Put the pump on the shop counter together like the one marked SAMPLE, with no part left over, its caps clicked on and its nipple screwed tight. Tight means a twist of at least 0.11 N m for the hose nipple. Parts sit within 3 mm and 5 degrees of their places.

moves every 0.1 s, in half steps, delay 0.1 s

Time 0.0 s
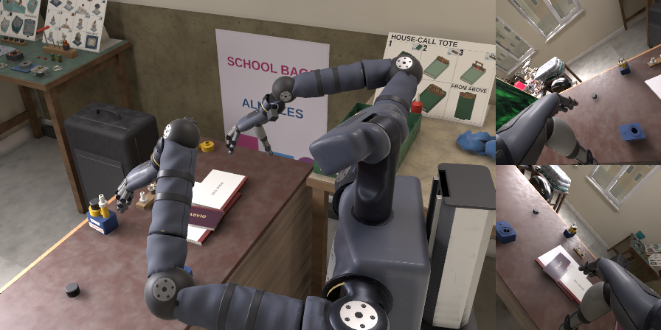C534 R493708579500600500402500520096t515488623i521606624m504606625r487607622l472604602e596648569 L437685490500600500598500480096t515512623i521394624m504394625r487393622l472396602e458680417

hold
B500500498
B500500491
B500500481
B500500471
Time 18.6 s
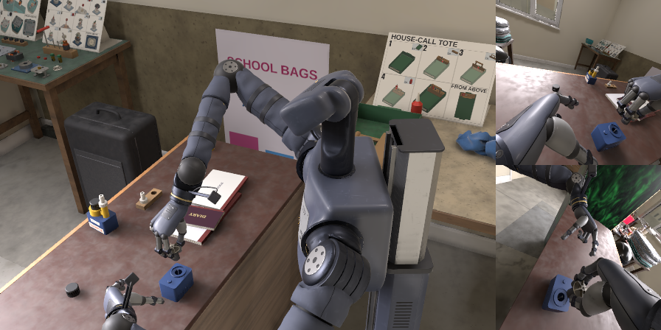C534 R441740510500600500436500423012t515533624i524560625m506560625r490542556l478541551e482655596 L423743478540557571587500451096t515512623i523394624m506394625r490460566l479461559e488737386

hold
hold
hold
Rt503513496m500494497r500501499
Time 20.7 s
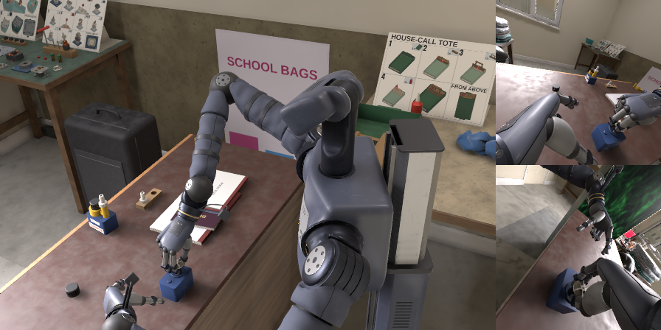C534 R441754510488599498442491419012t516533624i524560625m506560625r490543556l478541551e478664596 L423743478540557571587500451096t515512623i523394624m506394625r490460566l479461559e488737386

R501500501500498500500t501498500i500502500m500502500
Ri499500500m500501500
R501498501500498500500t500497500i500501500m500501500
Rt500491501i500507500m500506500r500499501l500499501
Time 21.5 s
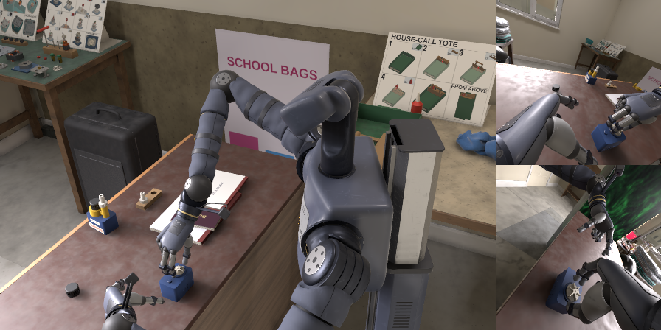C534 R441753511489599497444492417050t515513624i524579625m507578625r490541560l478540554e479661596 L423743478540557571587500451096t515512623i523394624m506394625r490460566l479461559e488737386

R494438506501508496500t500498500i500503500m500504500r500500502
R490438510501516490500t500498500i500503500m500503500l501499504e528434485
R486446514501522487500t500493500i500508500m500508500r500500502e527452492
R486456517501524487500t500497500i500503500m500503500r500500502e523468497
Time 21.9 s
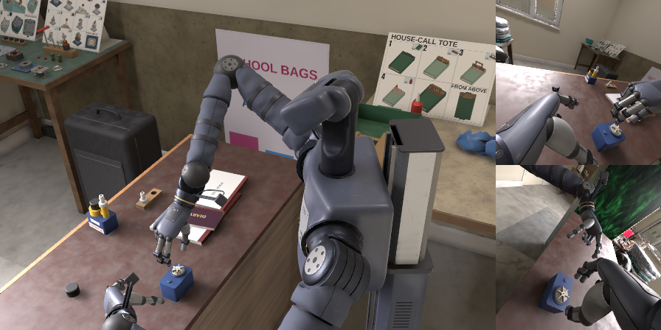C534 R440740512493600499438494422055t515512624i524582625m507582625r490541563l479539559e485648593 L423743478540557571587500451096t515512623i523394624m506394625r490460566l479461559e488737386

R488468516503520489500t500495500i500505500m500506500r500500502e514480500
R492478509503514491500r500500502e507492501
R496488504501508496500t500497500i500503500e504496501
hold
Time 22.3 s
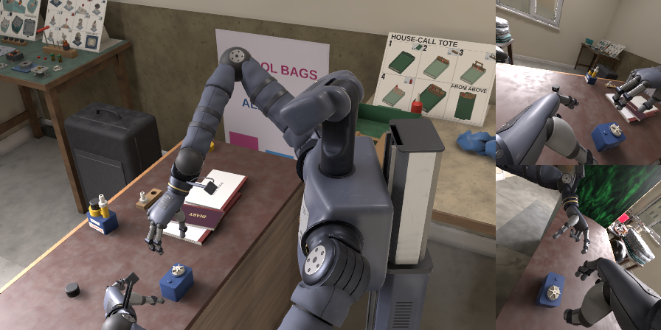C534 R438734515500600500428500431066t515506624i524587625m507588625r490541565l479539560e487645593 L423743478540557571587500451096t515512623i523394624m506394625r490460566l479461559e488737386

Rr500500501
hold
hold
R496498504
R488494519501504504500
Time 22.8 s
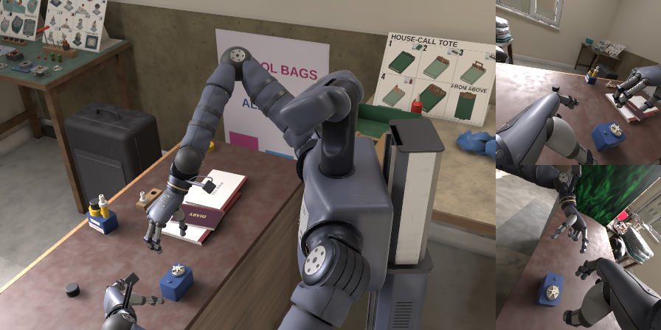C534 R438734515500600500428500431068t515505624i524588625m507589625r490541566l479539560e487645594 L423743478540557571587500451096t515512623i523394624m506394625r490460566l479461559e488737386

R474486539506508508500
R463478562510512513500
R452468584513516515500e539482520
R445460606516520518500e549480527
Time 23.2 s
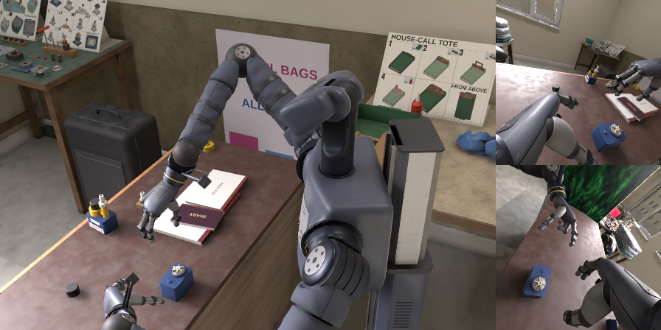C534 R430729528492599507422498437068t515505624i524588625m507589625r490541566l479539560e493643598 L423743478540557571587500451096t515512623i523394624m506394625r490460566l479461559e488737386

R443450628519526521500e559482531
R446440648520530522500e567486537
R455434665520532522500e573492540
R468430680520536522500e579498542
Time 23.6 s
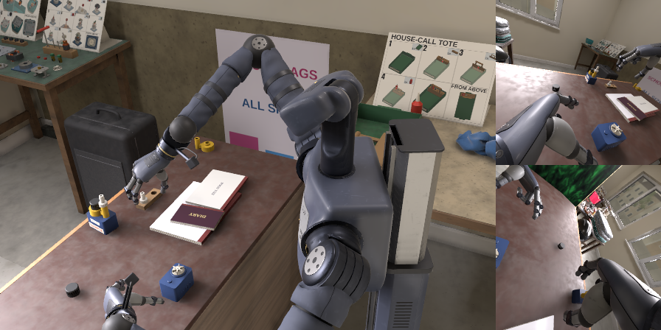C534 R418717559480595523412492454068t515505624i524588625m507589625r490541566l479539560e507640605 L423743478540557571587500451096t515512623i523394624m506394625r490460566l479461559e488737386

R482430694520540522500e584508542
R498430704519544521500
R513434712513550518500
R527442720507554518500
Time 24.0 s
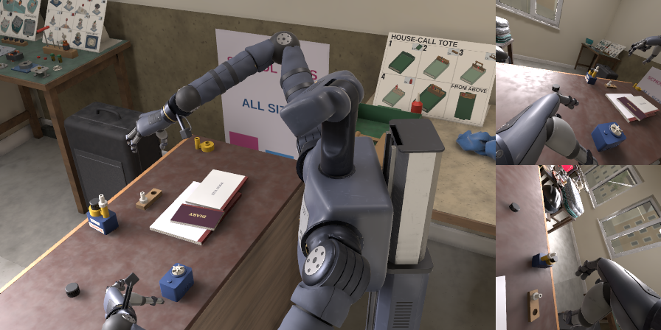C534 R417703602476588541403482483068t515505624i524588625m507589625r490541566l479539560e525645615 L423743478540557571587500451096t515512623i523394624m506394625r490460566l479461559e488737386

R541454726499560518500
R555472725492564520500
R565496721485568519500e549588539
R572526708478570517500e532596533
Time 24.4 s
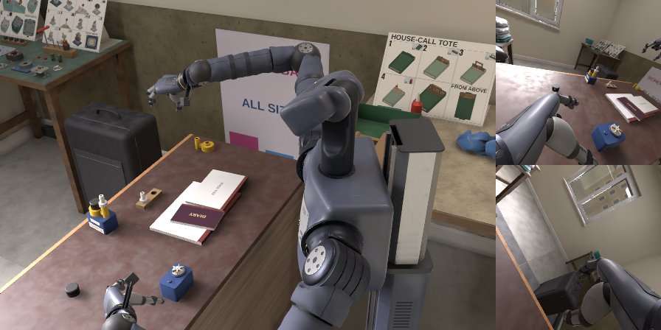C534 R428696649484588544409470528068t515505624i524588625m507589625r490541566l479539560e539661624 L423743478540557571587500451096t515512623i523394624m506394625r490460566l479461559e488737386

R573554687471570516500e513600527
R570580659468566513500e498602520
R562598626469560509500e488598513
R551608594470554505500e476592508
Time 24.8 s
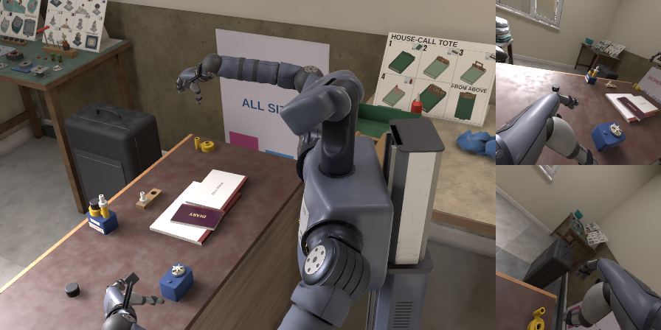C534 R443712683492596527436474572068t515505624i524588625m507589625r490541566l479539560e540682629 L423743478540557571587500451096t515512623i523394624m506394625r490460566l479461559e488737386

R538610564472546501500e468580502
R526606539473538499500e460568498
R512590520477532498500e459554494
R506578508482526496500
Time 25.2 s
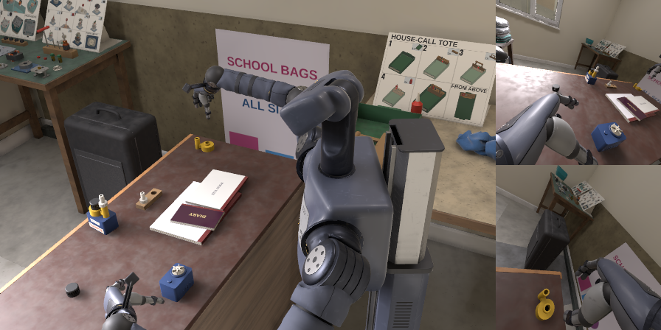C534 R449734692497600509459491591068t515505624i524588625m507589625r490541566l479539560e532697628 L423743478540557571587500451096t515512623i523394624m506394625r490460566l479461559e488737386

R501560501486520497500
R500546497490514496500
R499528496494510497500
R497512497
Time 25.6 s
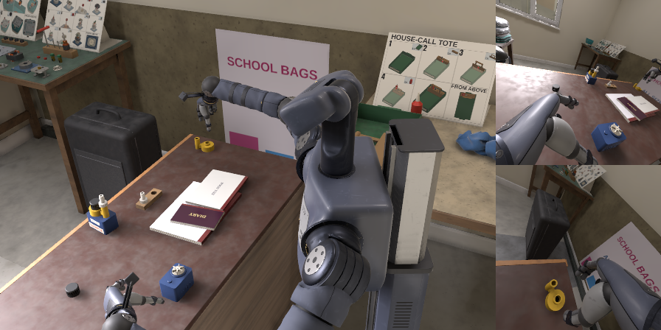C534 R449745691500600501470499595068t515505624i524588625m507589625r490541566l479539560e526703627 L423743478540557571587500451096t515512623i523394624m506394625r490460566l479461559e488737386

hold
R501500501500500500500
hold
hold
